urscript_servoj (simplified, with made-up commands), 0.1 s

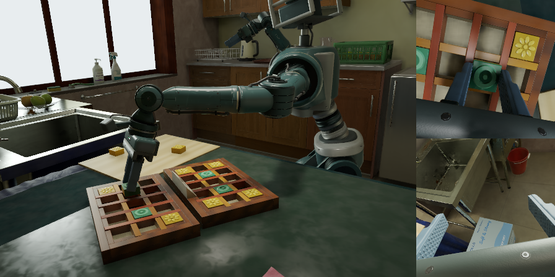R joints 91 83 -37 128 -91 83 43, 401 -317 351, 84 16 -51, 12 -99 -11, 110. L joints 68 89 -63 67 -99 76 20, 397 715 65, 25 22 -94, 67 -74 0, 36. Torso joints 246. Base. Camera -9 1340 391, 30 -91 -30, -95 -30 -4
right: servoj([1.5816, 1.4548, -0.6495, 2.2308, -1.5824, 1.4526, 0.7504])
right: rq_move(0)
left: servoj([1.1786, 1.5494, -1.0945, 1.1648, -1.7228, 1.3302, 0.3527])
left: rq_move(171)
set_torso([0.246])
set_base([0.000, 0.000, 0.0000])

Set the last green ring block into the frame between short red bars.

left: servoj([1.1672, 1.5522, -1.1025, 1.1694, -1.7147, 1.3130, 0.3566])
left: rq_move(254)
set_base([0.000, 0.000, 0.0001])
